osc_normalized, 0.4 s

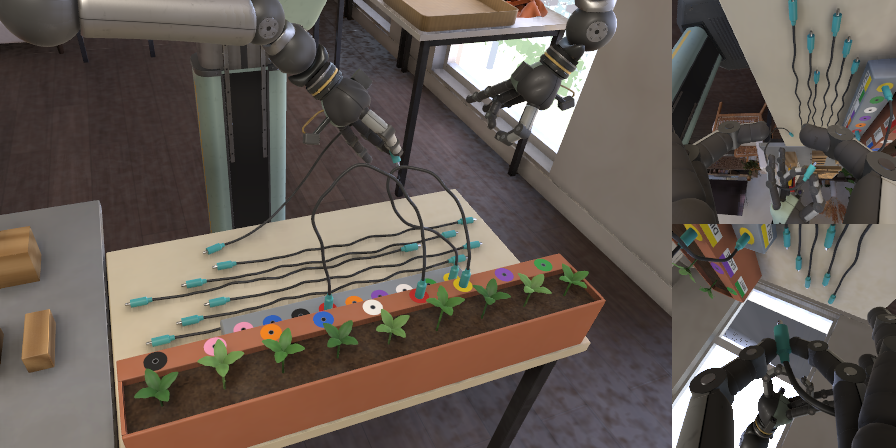R 476 127 228, 40 65 -65, -86 3 -51, 7, tips 0 -14 144, 23 78 145, 0 11 146, -23 78 145. L 467 348 218, -13 -48 -87, 97 -24 -1, 24, tips 0 22 129, 23 -102 130, 0 -20 131, -23 -100 131. Base. Camera 1162 -278 711, -70 32 -64, 36 93 7

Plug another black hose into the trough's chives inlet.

[0.190, -0.497, 0.050, -0.019, 0.370, -0.380, 1.00, 0.000, 0.000, 0.000, 0.000, 0.000, 0.000, 0.000, 0.000, 0.000, 0.000, 0.000, 0.000, 0.083, 0.016, 0.060, 0.014, 0.004, 0.616, 0.62, 0.000, 0.000, 0.000, 0.000, 0.000, 0.000, 0.000, 0.000, 0.000, 0.000, 0.000, 0.000, 0.000, 0.000, 0.000]
